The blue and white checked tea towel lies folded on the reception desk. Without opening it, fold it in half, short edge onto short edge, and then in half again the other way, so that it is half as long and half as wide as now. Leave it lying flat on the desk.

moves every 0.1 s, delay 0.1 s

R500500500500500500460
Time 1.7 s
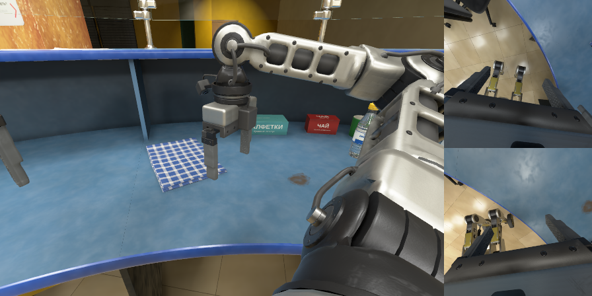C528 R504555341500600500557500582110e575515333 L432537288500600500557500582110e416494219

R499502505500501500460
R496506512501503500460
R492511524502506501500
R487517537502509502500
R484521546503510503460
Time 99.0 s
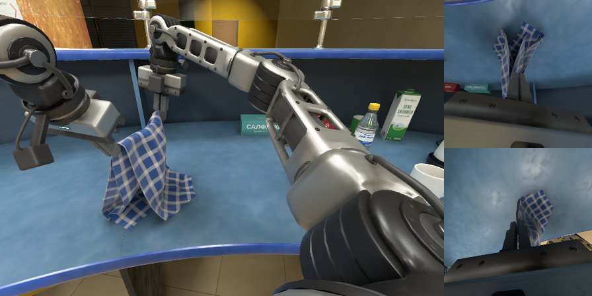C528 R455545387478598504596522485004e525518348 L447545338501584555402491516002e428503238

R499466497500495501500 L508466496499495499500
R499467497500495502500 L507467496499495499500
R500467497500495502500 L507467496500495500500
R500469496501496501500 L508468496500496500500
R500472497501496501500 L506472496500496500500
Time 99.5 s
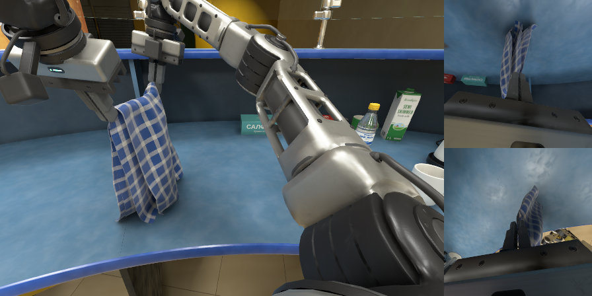C528 R455526385475597501597525494004e519509344 L452527336496584554401491507002e435495237

R499477498500497501500 L505477497500496500500
R499482498500498501500 L504482498
R500488499 L503488499500498500500
R500493500500499500500 L502493500
hold
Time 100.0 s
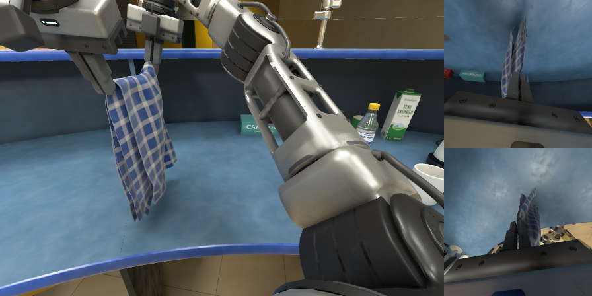C528 R455516384474596501596526498004e512502340 L454516334494584553400491502002e441491238

R500500500
hold
hold
hold
hold
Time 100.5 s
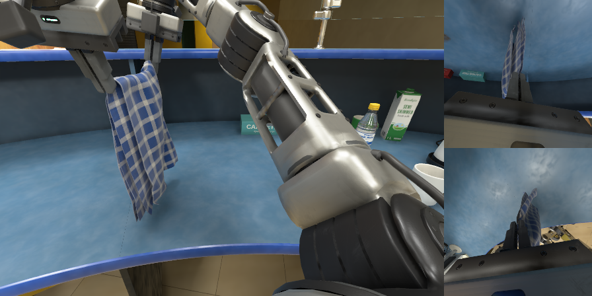C528 R455516384474597501596526499004e511502339 L454516334494584553400491502002e442491238

hold
hold
hold
hold
hold
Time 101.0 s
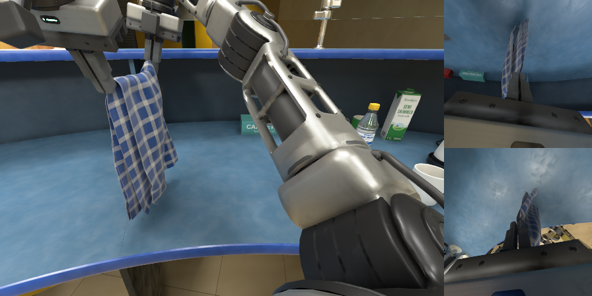C528 R455516384474596501596526499004e511502339 L454516334494584553400491502002e442491238

hold
hold
hold
hold
hold
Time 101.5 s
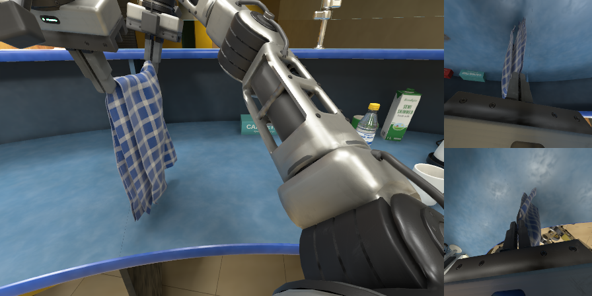C528 R455516384474596501596526499004e511502339 L454516334494584553400491502002e442491238

hold
hold
hold
hold
hold
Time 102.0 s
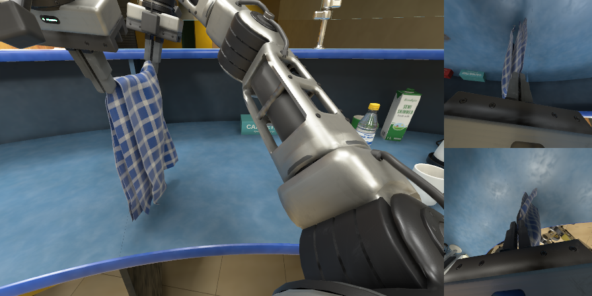C528 R455516384474596501596526499004e511502339 L454516334494584553400491502002e442491238

hold
hold
R501500498500501500500 L499499499499501500500
R503500496500502500500 L499499498499502500500
R506499493500505500500 L499500496500504501500
